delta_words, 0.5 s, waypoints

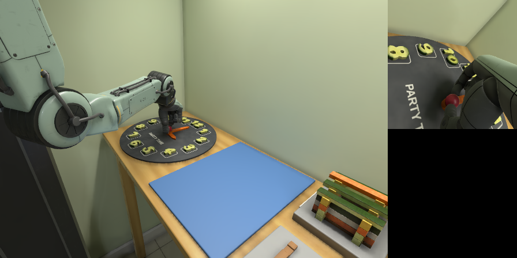R -103 383 764, 0 100 2, 19 -2 98, 10, tips 23 35 129, 24 75 130, 8 53 78, -13 50 70. Base. Camera 1270, 0 44 90, 100 0 0

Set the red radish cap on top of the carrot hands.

R down 6 cw 1 close 4t500502499i500498498m500500500r500500500 B500500500
